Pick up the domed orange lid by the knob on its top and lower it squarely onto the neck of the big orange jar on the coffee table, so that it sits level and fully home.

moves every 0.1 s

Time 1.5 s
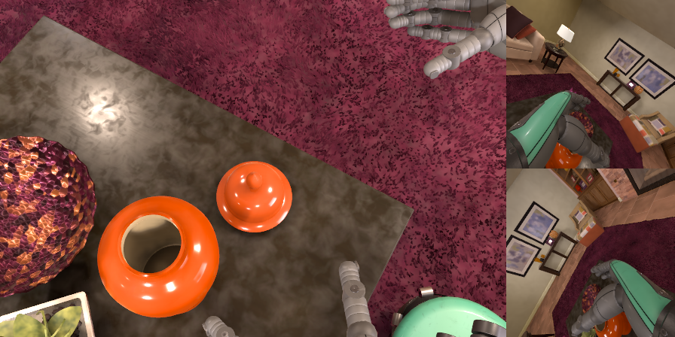C567 R540615339404516479485532594096t515488623i521606624m504606625r487607622l472604602e650646366 L505609270463529588592499540096t515512623i521394624m504394625r487393622l472396602e515642173

R503503501 L500501500
R500504504501499500500t500506501i500494501m500494500r500494500l500496502 L500501500
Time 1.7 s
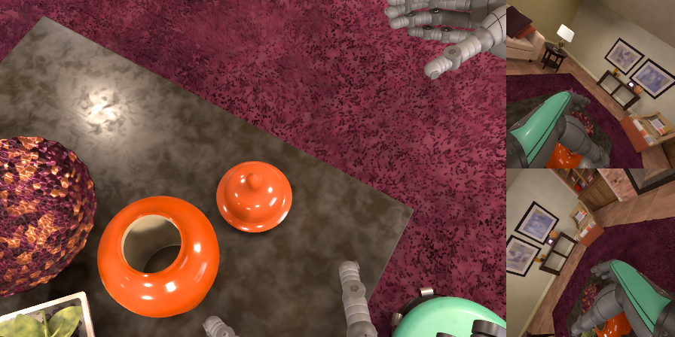C567 R540615339404516479485532594096t515488623i521605624m504606625r487607622l472604602e650646366 L505609270463529588592499540096t515512623i521394624m504394625r487393622l472396602e515642173

R496506506503499499500t500511501i500489501m500488500r500488500l500491504
R489511512506497498500t500511501i500488501m500488500r500488500e504495497
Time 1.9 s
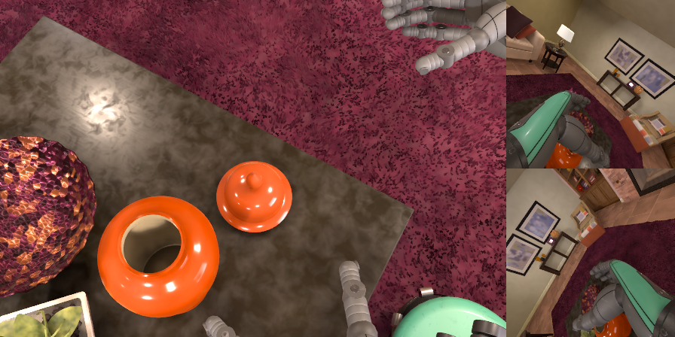C567 R539616340404518478484530594086t515496624i521597626m504598625r488598622l472598605e649647366 L505609270463529588592499540096t515512623i521394624m504394625r487393622l472396602e515642173

R483516517509495496500t500512500i500488500m500488500r500488500e508494496
R478521521512493495500t500512500i500489500m500488500r500488500l501495503e505495497
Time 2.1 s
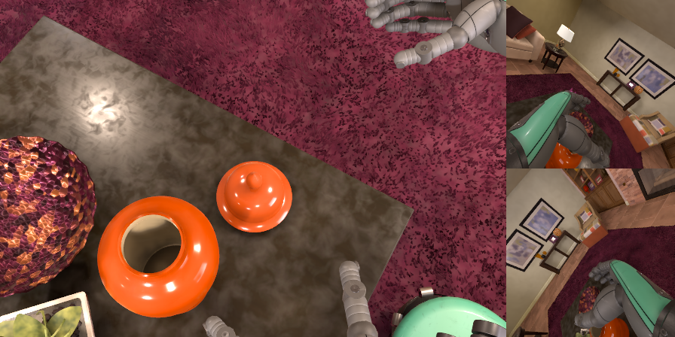C567 R534619344406522475481523595073t515503624i521590626m504591625r488591622l472596606e651645365 L505609270463529588592499540096t515512623i521394624m504394625r487393622l472396602e515641173

R474528523515492494500t500512500i500489500m500488500r500488500l501491503
R473532522516491494500t500505500i500499500m500499500r500494500l500490503
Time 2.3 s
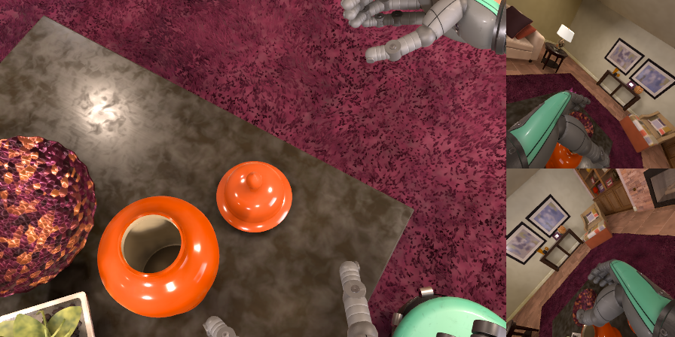C567 R530624347408527473477516596061t515508624i521584626m504585625r488585622l473592608e651645365 L505609270463529588592499540096t515512623i521394624m504394625r487393622l472396602e515642173

R475535520517491494500t500512500i500495500m500498500r500496500l500491501
R479539516517492494500t500503500i500497500m500497500
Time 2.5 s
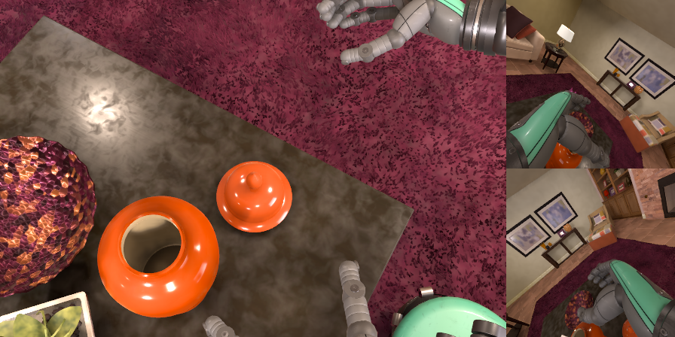C567 R524631351411535470471506595058t515512624i521584626m504585625r488582622l472585609e650645365 L505609270463529588592499540096t515512623i521394624m504394625r487393622l472396602e515642173

R481542513517492494500t500505500m500496500
R484545510517491494500t501513498i500491499m500493499
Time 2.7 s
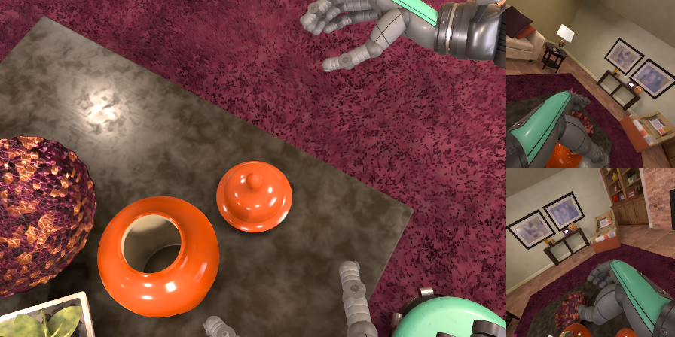C567 R519641354415544470463493593050t515516624i521580626m504581625r488581622l473583609e650645366 L505609270463529588592499540096t515512623i521394624m504394625r487393622l472396602e515642173

R486548507516491494500t500498500i500500499m500499500
R489550504516491493500i500502500
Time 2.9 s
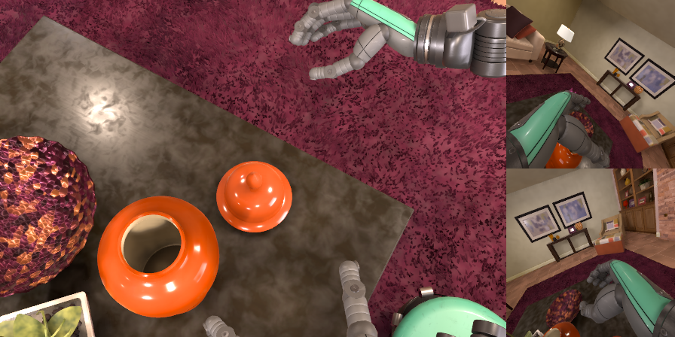C567 R517652355420551469456485589044t515520624i521577625m504579625r488581622l473583609e649645366 L505609270463529588592499540096t515512623i521394624m504394625r487393622l472396602e515642173

R490552503516491493500
R491553502517492494500
